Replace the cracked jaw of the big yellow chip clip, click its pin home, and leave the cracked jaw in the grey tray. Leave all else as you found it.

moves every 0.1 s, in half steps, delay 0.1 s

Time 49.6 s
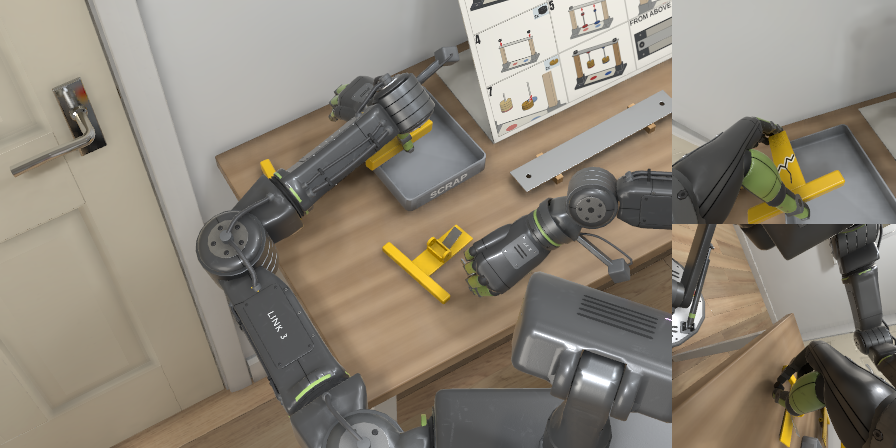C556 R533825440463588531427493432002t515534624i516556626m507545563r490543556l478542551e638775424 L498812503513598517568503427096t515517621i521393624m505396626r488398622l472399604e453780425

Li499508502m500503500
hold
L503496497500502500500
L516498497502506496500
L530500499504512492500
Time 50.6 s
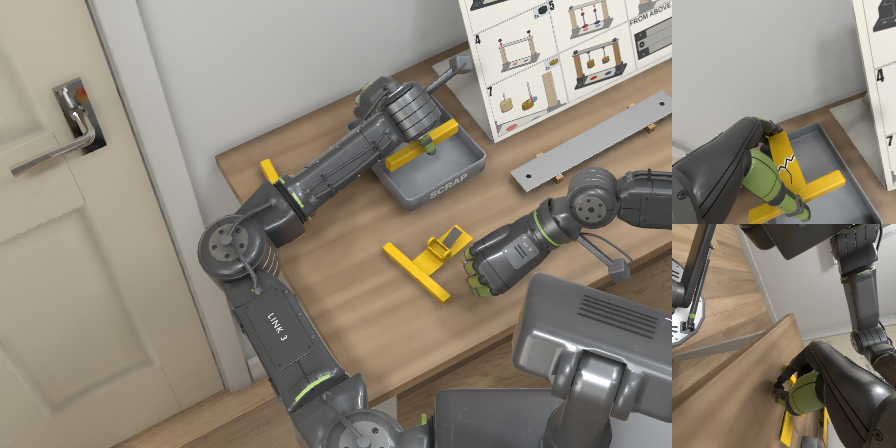C556 R534825440463588531427493432002t515534624i516556626m507545563r490543556l478542551e638775424 L511813503526595519555502416096t515517621i521392623m504395626r488398622l472399604e453784425

L509538498500502497500e495514497
Re500498500 L502544499
L499542498
L500534497
L500532497
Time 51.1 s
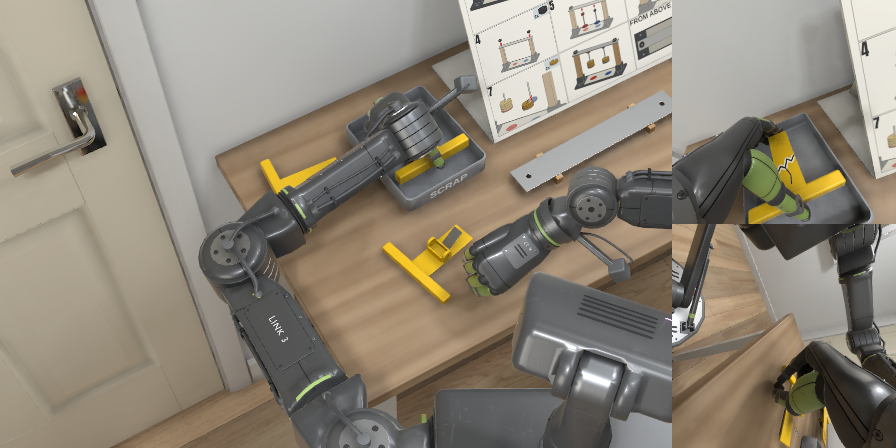C556 R533825440463588531427493432002t515534624i516556626m507545563r490543556l478542551e638774424 L512825503527594519554501416096t515517621i521392623m504395626r488398622l472399604e452788425

L500516497
hold
hold
hold
L500498500500500500500
hold
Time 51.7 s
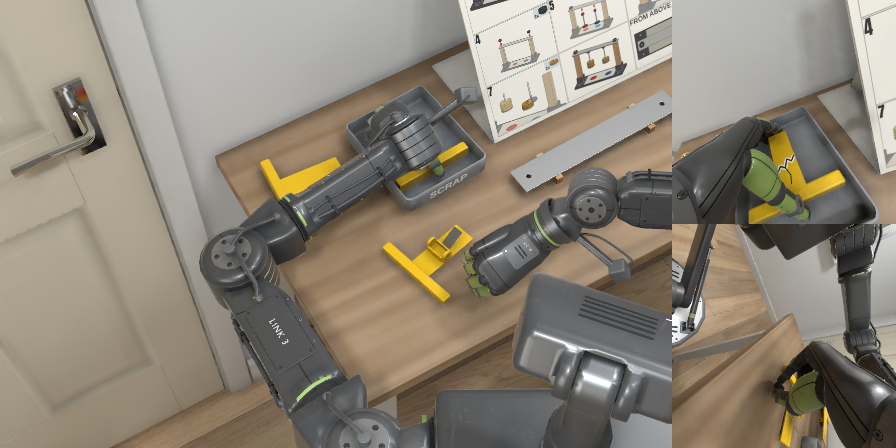C556 R534825440463588531427493432002t515534624i516556626m507545563r490543556l478542551e638774424 L512826503527594520554503416096t515517621i521392623m504395626r488397621l472399604e452789425

hold
L500498497
L500498497500500500500
Li500508503r499501500
Rt502514495i502488496
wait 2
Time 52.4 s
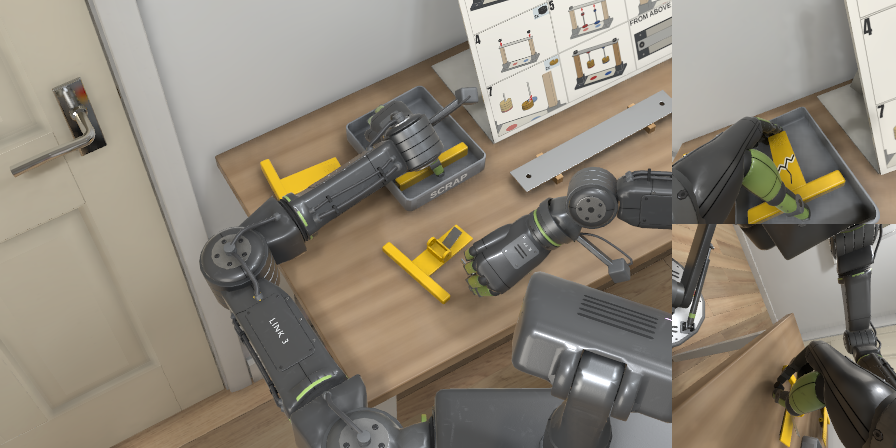C556 R534825440463588531427493432002t515534624i516557626m507545563r490543556l478542551e638774424 L512826503526594520554503416096t515517621i521392623m504395626r488398621l472399604e452789425

Lt500494502i500505502m500502501
Lt500499500i500499500m500500501r500499500
Lt500502499i500498499m500498499r500497500l500498499
Lt500504497i500496497m500496497r500496500l500497498
Lt500508495i500490493m500489492r500483493l501491494
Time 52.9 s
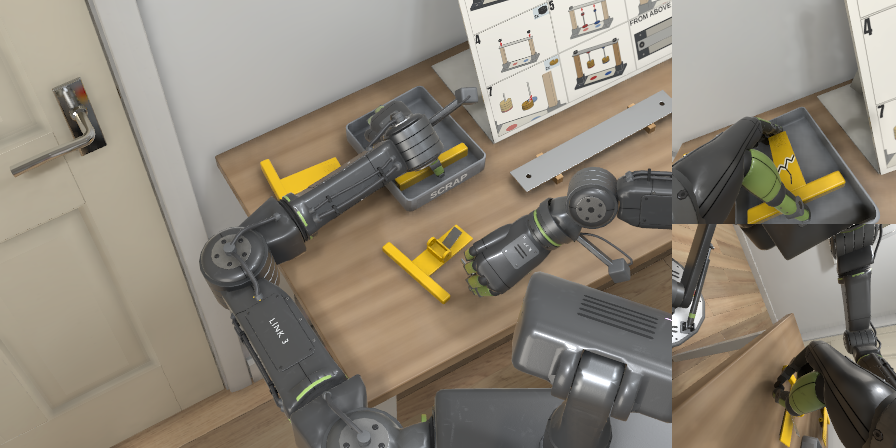C556 R534825440463588531427493432001t515534624i516557626m507545563r490543556l478542551e638774424 L512826503526594520554503416096t515519620i521391623m504393625r487396621l472398604e452789425

Lt499507495i500489492m500490494l501491494
Lt500503498i500494495r500490494
Lt500499500i500499499r500498498
Ll499495496
hold
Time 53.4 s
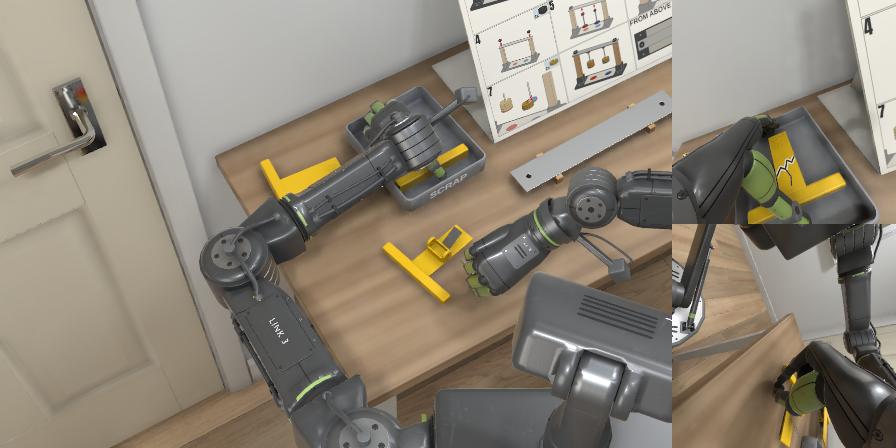C556 R534825440463588531427493432001t515534624i516557626m507545563r490543556l478542551e638774424 L512826503526594520554503416096t515524617i521382617m504383619r487382614l473389598e452789425

L502496499
L499492498499500498500
L500484497
L500472497
L502460499
